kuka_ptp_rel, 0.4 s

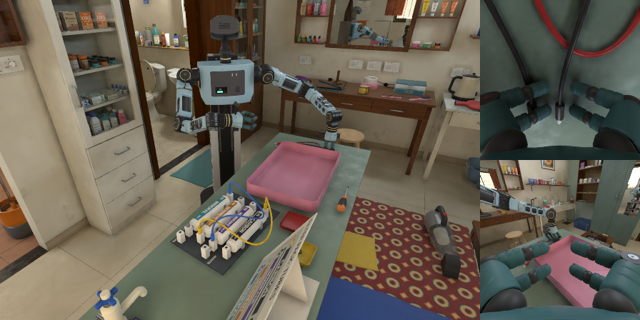R joints 34 10 -29 91 98 -70 30, 469 88 271, -10 99 -10, 99 10 0, 25, tips 19 -20 109, 19 21 109, -19 20 109, -19 -20 109. L joints -15 68 4 84 70 -76 -39, 362 557 -7, 0 0 -100, -85 52 0, 24, tips 19 20 109, 19 -20 109, -19 -19 108, -19 20 109. Torso joints 710. Base. Camera 1709 -232 764, -86 16 -49, 19 98 -1

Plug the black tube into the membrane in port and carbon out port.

R: PTP_REL {A1 0.13, A2 -0.11, A3 -0.08, A4 -0.18, A5 -0.06, A6 0.03, A7 0.02}
R: GRIP(24.3)
L: PTP_REL {A1 0.54, A2 -0.15, A3 -0.45, A4 -0.55, A5 -0.04, A6 0.06, A7 -0.37}
L: GRIP(21.6)
L: SET_thumb({thumb_x 0.0, thumb_y -1.4, thumb_z -0.2})
L: SET_index({index_x 0.0, index_y 3.6, index_z 0.3})
L: SET_middle({middle_x 0.0, middle_y 1.9, middle_z 0.5})
L: SET_ring({ring_x 0.0, ring_y -2.4, ring_z 0.0})
